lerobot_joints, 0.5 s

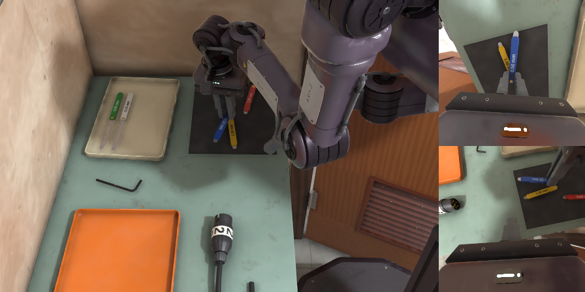R joints -11 1 -61 94 19 -51 -14, 286 184 64, 35 46 -82, 80 -60 0, 0. L joints 4 -1 -7 86 43 -97 97, 441 207 47, -9 -9 -99, 73 67 -12, 13. Torso joints 850. Base. Camera -348 613 895, 61 -30 -73, -46 -89 -3
{"right_j1.pos": -10.8, "right_j2.pos": 1.1, "right_j3.pos": -61.5, "right_j4.pos": 94.1, "right_j5.pos": 19.4, "right_j6.pos": -50.6, "right_j7.pos": -14.0, "right_grip.pos": 0, "left_j1.pos": 4.5, "left_j2.pos": -1.3, "left_j3.pos": -7.0, "left_j4.pos": 86.3, "left_j5.pos": 42.7, "left_j6.pos": -96.9, "left_j7.pos": 97.3, "left_grip.pos": 12, "t1.pos": 850.0, "forward.pos": 0.0, "left.pos": 0.0, "turn_left.pos": 0.0}

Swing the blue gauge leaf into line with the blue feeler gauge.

{"right_j1.pos": -9.3, "right_j2.pos": -1.8, "right_j3.pos": -60.4, "right_j4.pos": 88.9, "right_j5.pos": 17.7, "right_j6.pos": -48.7, "right_j7.pos": -13.2, "right_grip.pos": 0, "left_j1.pos": 0.2, "left_j2.pos": -4.6, "left_j3.pos": -5.6, "left_j4.pos": 91.4, "left_j5.pos": 61.5, "left_j6.pos": -92.1, "left_j7.pos": 125.2, "left_grip.pos": 9, "t1.pos": 849.8, "forward.pos": 0.0, "left.pos": 0.0, "turn_left.pos": 0.0}
